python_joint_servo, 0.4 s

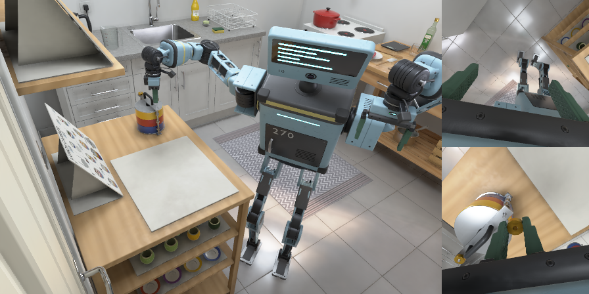R joints 95 128 -65 105 -76 97 -141, 159 -661 223, 1 1 -100, 86 52 1, 23. L joints 18 140 40 105 147 -97 40, 341 266 435, 0 0 -100, 0 -100 0, 110. Torso joints 439. Base. Camera 1235 118 970, -73 -29 -62, -41 91 6
right.servo_j([1.653, 2.239, -1.129, 1.827, -1.322, 1.695, -2.465])
right.gripper.move(0.023)
left.servo_j([0.313, 2.451, 0.692, 1.838, 2.563, -1.691, 0.707])
left.gripper.move(0.110)
torso.move(0.439)
base.move(0.000, 0.000, 0.000)

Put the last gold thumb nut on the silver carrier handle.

right.servo_j([1.691, 2.269, -1.185, 1.807, -1.356, 1.693, -2.734])
right.gripper.move(0.000)
left.servo_j([0.310, 2.450, 0.690, 1.842, 2.560, -1.687, 0.707])
torso.move(0.440)
